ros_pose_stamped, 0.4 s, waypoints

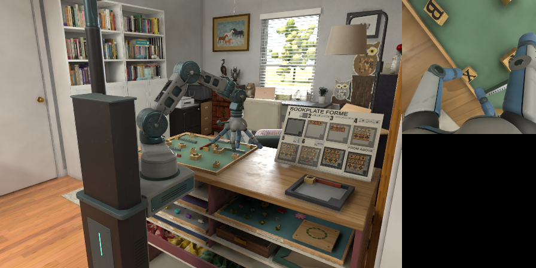R 541 -66 68, 0 0 -100, 97 25 0, 45, tips 0 -32 157, 124 0 139, 0 32 158, -124 0 138. Base. Camera -655 -725 500, 78 57 -26, 59 -81 -1
pose: {position: {x: 0.5410, y: -0.0659, z: 0.0680}, orientation: {x: 0.614, y: 0.789, z: 0.000, w: 0.001}}
gripper: {position: 0.0449}
thumb: {thumb_x: 0.0000, thumb_y: -0.0319, thumb_z: 0.1574}
index: {index_x: 0.1235, index_y: 0.0000, index_z: 0.1386}
middle: {middle_x: 0.0000, middle_y: 0.0320, middle_z: 0.1575}
ring: {ring_x: -0.1238, ring_y: 0.0000, ring_z: 0.1383}
base: {forward: 0.0000, left: 0.0000, turn_left: 0.000}

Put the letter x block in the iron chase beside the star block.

pose: {position: {x: 0.5411, y: -0.0664, z: 0.0588}, orientation: {x: 0.617, y: 0.787, z: 0.001, w: 0.000}}
gripper: {position: 0.0446}
thumb: {thumb_x: 0.0000, thumb_y: -0.0316, thumb_z: 0.1574}
index: {index_x: 0.1238, index_y: 0.0000, index_z: 0.1383}
middle: {middle_x: 0.0000, middle_y: 0.0321, middle_z: 0.1575}
ring: {ring_x: -0.1242, ring_y: 0.0000, ring_z: 0.1378}
